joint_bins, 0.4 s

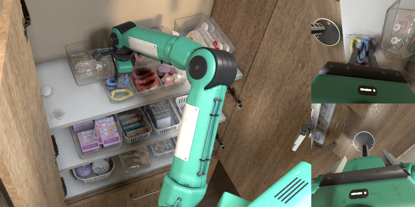R joints 143 25 -88 108 -37 97 -92, 327 -35 256, 0 0 -100, 0 -100 0, 110. L joints 142 4 125 91 27 62 -113, 483 612 66, -5 8 -100, 78 62 1, 30. Torso joints 842. Camera -344 229 1090, 60 17 -78, 37 -92 9

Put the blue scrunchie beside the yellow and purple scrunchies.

128 128 128 128 128 128 128 255 123 128 132 130 131 122 129 67 128
